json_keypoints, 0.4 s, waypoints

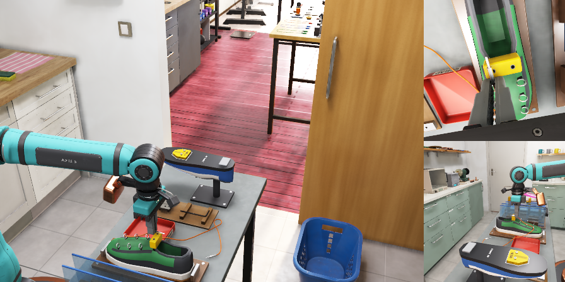R 489 214 991, 0 0 -100, 17 -98 0, 5. Camera 1139 -560 1851, -44 75 -50, 86 50 0
{"arm": {"points": [489.7, 214.2, 1110.6, 487.1, 226.0, 990.6, 491.4, 201.7, 990.7]}}

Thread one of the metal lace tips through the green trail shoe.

{"arm": {"points": [455.0, 251.7, 1103.8, 452.9, 261.2, 983.8, 456.4, 241.5, 983.8]}}
